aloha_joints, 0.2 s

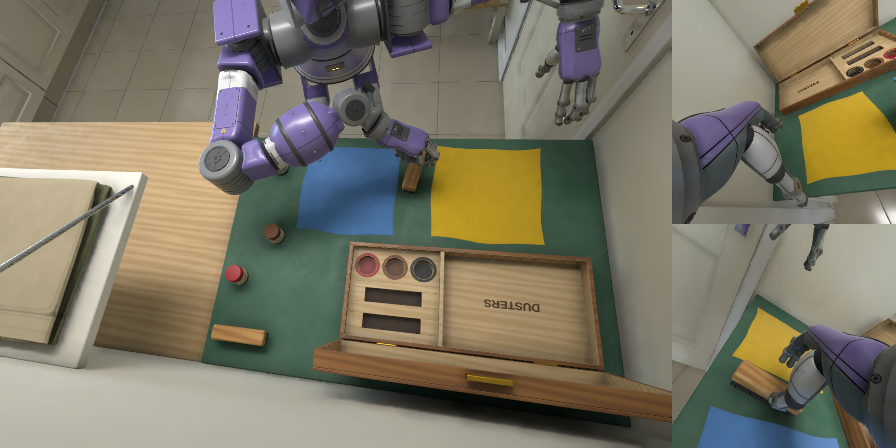R joints 124 18 -85 126 -126 63 -126, 392 148 70, 8 15 -98, 46 87 17, 49, tips 15 14 124, 23 79 125, 6 79 125, -10 40 66. L joints 149 99 -73 120 93 -91 22, 400 410 210, 0 0 -100, -100 -1 0, 96, tips 15 12 123, 21 -106 124, 4 -106 125, -13 -107 122. Torso joints 245. Base. Camera 826 20 838, -37 -11 -92, 15 97 -17
[2.604, 1.723, -1.273, 2.098, 1.625, -1.585, 0.388, 1.00, 0.015, 0.012, 0.123, 0.021, -0.106, 0.124, 0.004, -0.106, 0.125, -0.013, -0.107, 0.122, 2.170, 0.313, -1.489, 2.206, -2.206, 1.107, -2.203, 0.51, 0.015, 0.014, 0.124, 0.023, 0.079, 0.125, 0.006, 0.079, 0.125, -0.010, 0.040, 0.066, 0.245, 0.000, 0.000, 0.000]

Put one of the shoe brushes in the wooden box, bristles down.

[2.604, 1.723, -1.273, 2.098, 1.625, -1.584, 0.388, 1.00, 0.015, 0.012, 0.123, 0.021, -0.106, 0.124, 0.004, -0.106, 0.125, -0.013, -0.107, 0.122, 2.163, 0.309, -1.495, 2.204, -2.216, 1.105, -2.200, 0.52, 0.015, 0.014, 0.124, 0.023, 0.079, 0.125, 0.006, 0.079, 0.125, -0.010, 0.040, 0.066, 0.245, 0.000, 0.000, 0.000]
